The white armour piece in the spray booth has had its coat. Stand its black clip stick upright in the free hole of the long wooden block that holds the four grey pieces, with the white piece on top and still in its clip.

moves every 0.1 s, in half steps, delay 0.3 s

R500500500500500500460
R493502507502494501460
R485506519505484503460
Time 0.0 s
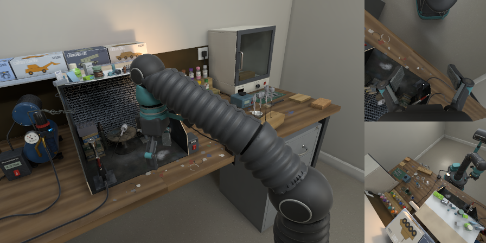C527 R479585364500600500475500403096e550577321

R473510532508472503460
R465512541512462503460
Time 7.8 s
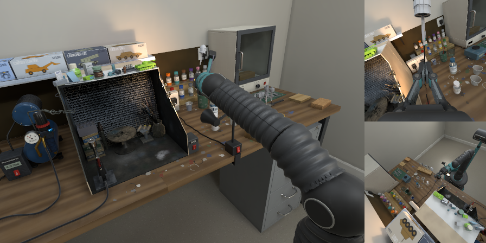C527 R516557456483510598595526514000e563576313

R601480547521502498500
R603482549518500498500
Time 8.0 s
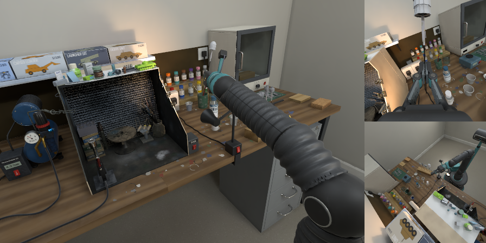C527 R526555461485502599596524514000e563576314

R605480545518500495500
R606484544516498494500
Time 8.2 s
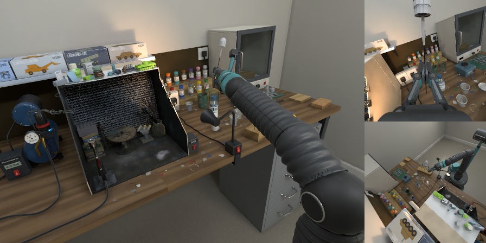C527 R536553466485494599596522516000e562576316

R605486541515496496500
R604496540512494496500
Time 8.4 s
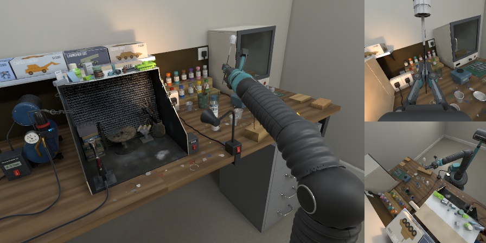C527 R547552471485487598596520517000e563576320

R603502537511492495500
R604510535507490493500
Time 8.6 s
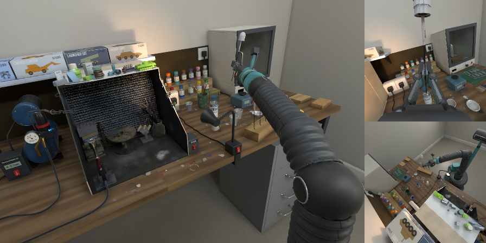C527 R558550475483483597597516520000e564577325

R604520532506490492500
R600530527506486492500
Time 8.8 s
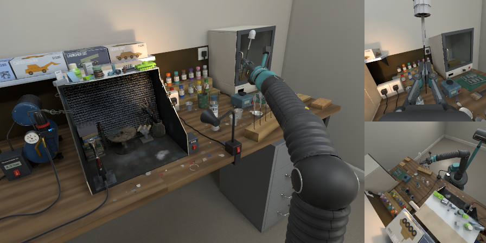C527 R569550479480479596596514523000e566578331

R596540522503482492500
R591556519498480492500
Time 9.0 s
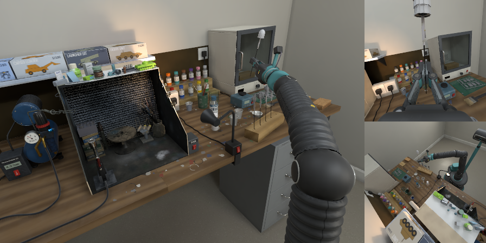C527 R580552483476478594596511527000e570579337

R582568515497478491500
R569582509497474491500
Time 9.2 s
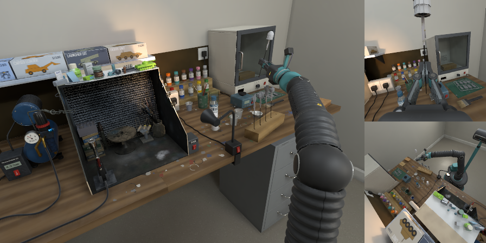C527 R590555486470477593594507532000e575582344

R555592501495472489500
R535602495492472490500
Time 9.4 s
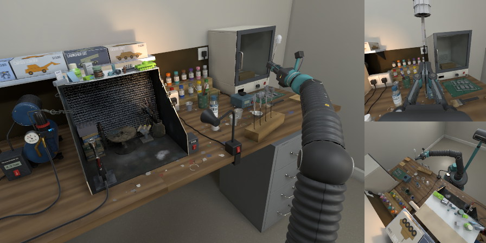C527 R598559487465478591593505537000e578583347

R517604490490472490500
R502594487491476492500
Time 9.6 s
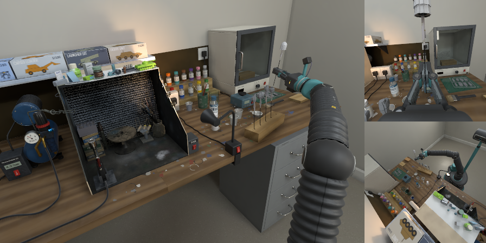C527 R607570488453482587588502548000e588588355

R493576485493480493500
R488554489495486494500
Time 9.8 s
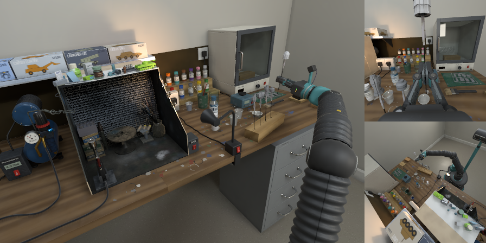C527 R610581487444486582583500556000e592591358

R488536492495490497500
R493520495
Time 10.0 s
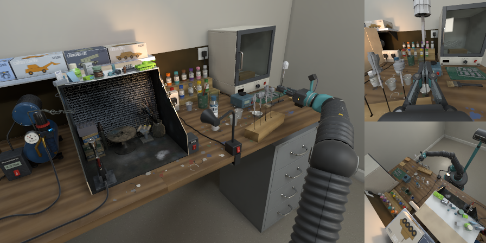C527 R610591486438490578578500563000e594593360

hold
hold
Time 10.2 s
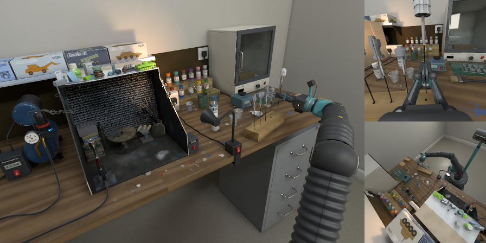C527 R609595485435492575576500565000e594593360

hold
R499502502
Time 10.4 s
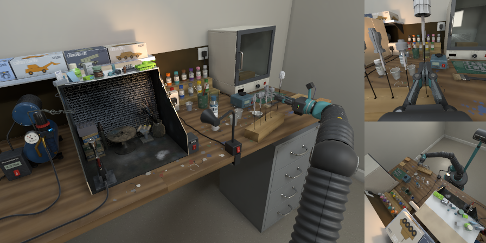C527 R608598484433493574574500567000e595593361

R498506503
R499510504
R501510506
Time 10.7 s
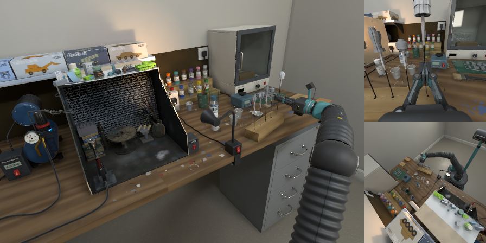C527 R608598484433493574574500567000e595593361

R501508506
R499508504
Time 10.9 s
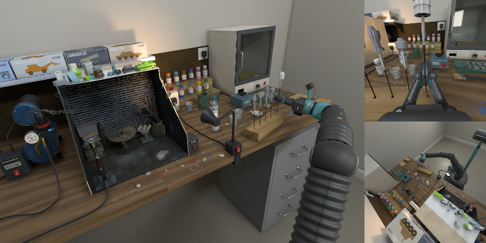C527 R608599485433493574574500567000e595594361

R499510502
R498512499
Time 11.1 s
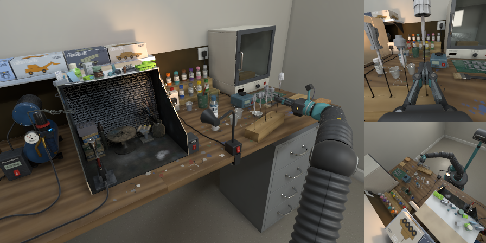C527 R608600485433493574574500567000e595594362

R499512497
R500510500
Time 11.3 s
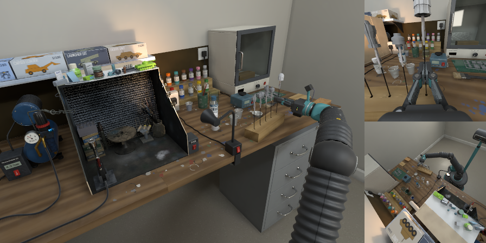C527 R608601486433493574574500567000e595594362

R500512500
R500512500
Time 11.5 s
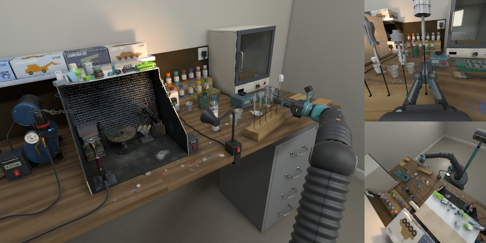C527 R608602486433493574574500567000e595594362

R500512500
R500510500
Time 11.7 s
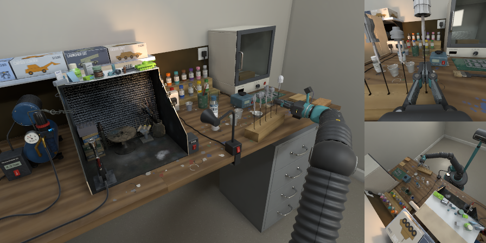C527 R608603486433493574574500567000e595595362

R500510500
R500512500
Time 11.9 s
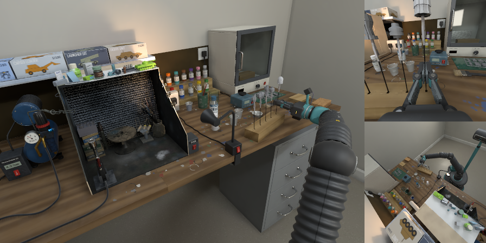C527 R608605486433493574574500567000e595595363

R500514500
R501512498
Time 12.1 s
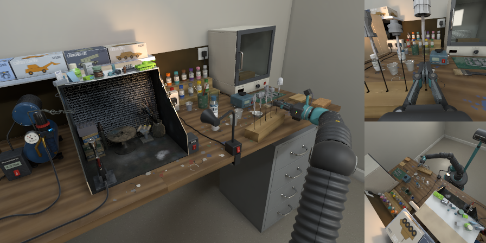C527 R608606486433493574574500567000e595595363

R501510498
R500510500
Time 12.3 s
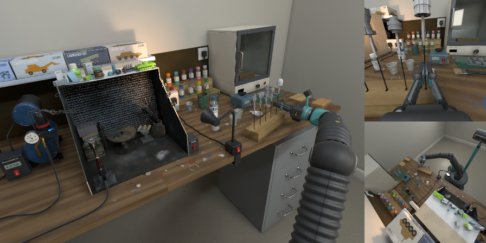C527 R608607486433493574574500567000e595595363

R498512499
R498512499
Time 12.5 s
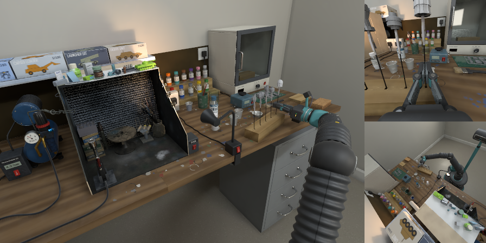C527 R608608486433493574574500567000e596595363

R500512500
R500510500
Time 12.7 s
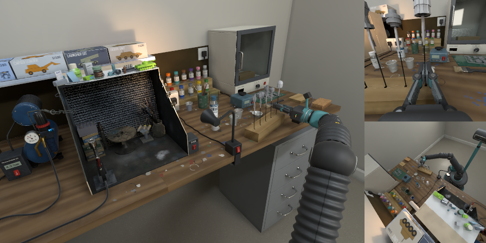C527 R608609486433493574574500567000e596595363

R500504500
hold
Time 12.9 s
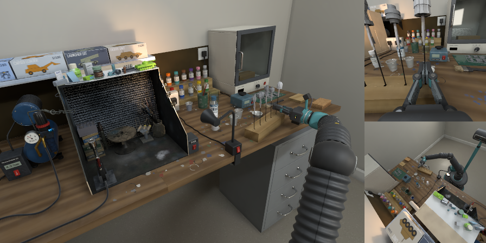C527 R608611486433493574574500567000e596595363

hold
R500500500500500500529
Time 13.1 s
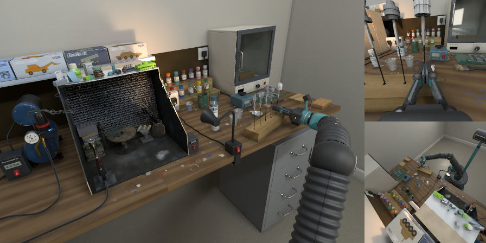C527 R608612486433493574574500567000e596595363

hold
hold
hold
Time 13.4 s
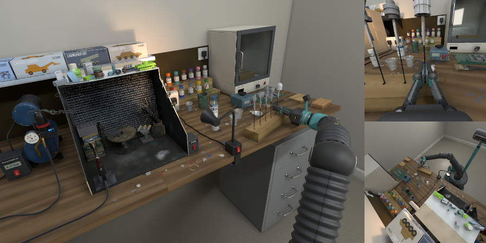C527 R608612486433493574574500567000e596595363

hold
hold
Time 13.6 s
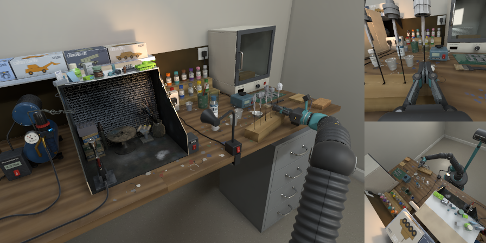C527 R608612486433493574574500567012e596595363

hold
R510498490
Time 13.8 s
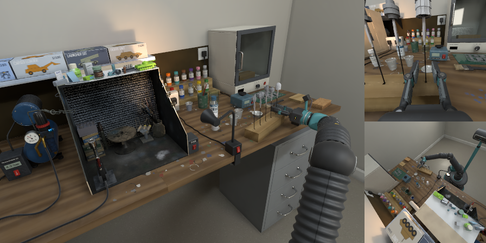C527 R608612486433493574574500567035e596595363

R523496474
R542488453
R559480436
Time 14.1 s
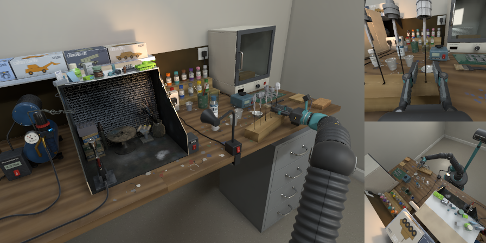C527 R608612486433493574574500567035e596595363

R561470433
R550464445
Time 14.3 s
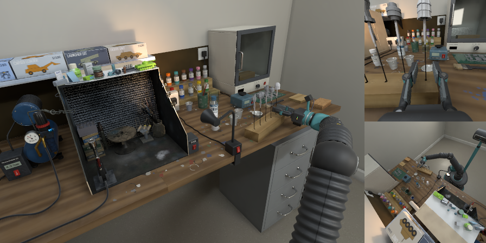C527 R612611482433493574574500567035e597594361

R531472465
R513486485
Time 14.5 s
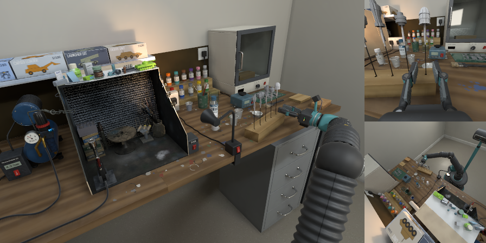C527 R618609475433493574574500567035e599593357

hold
hold
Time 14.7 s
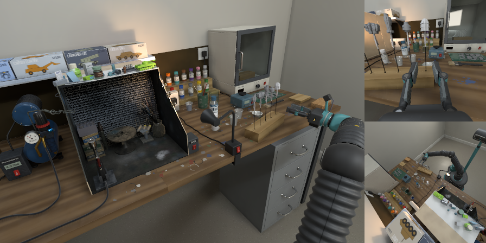C527 R623605470433493574574500567035e600592354

hold
hold
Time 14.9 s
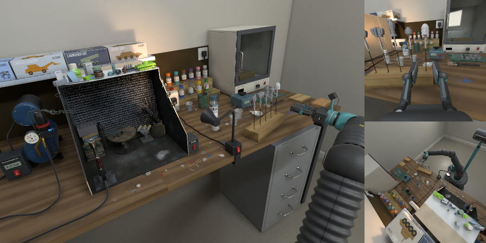C527 R624604469433493574574500567035e600592354

hold
hold
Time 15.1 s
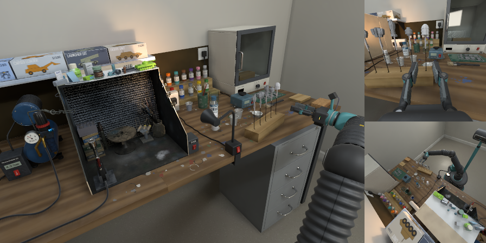C527 R624604469433493574574500567035e600592354

hold
hold
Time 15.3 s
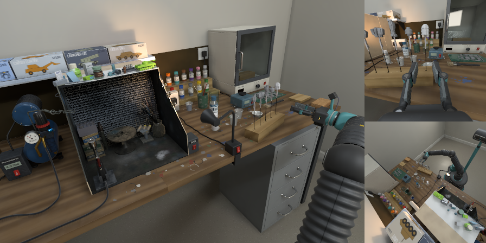C527 R624604469433493574574500567035e600592354

hold
hold
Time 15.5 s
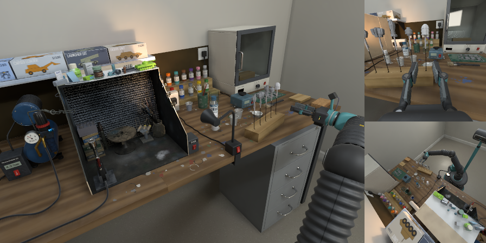C527 R624604469433493574574500567035e600592354

hold
hold
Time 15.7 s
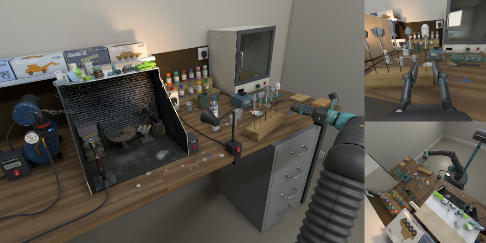C527 R624604469433493574574500567035e600592354

done
